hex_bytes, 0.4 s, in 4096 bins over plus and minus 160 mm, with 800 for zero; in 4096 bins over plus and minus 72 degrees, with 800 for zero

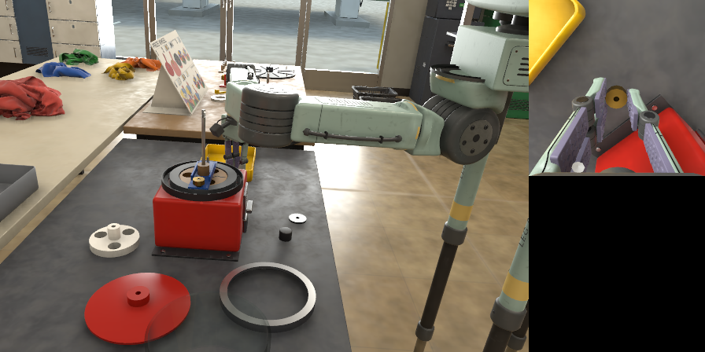R -45 476 1063, 0 100 -1, 69 0 -73, 23. Base. Camera 554, 2 42 91, 100 -6 0

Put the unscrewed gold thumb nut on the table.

82D7F29DD800800810E38800800800
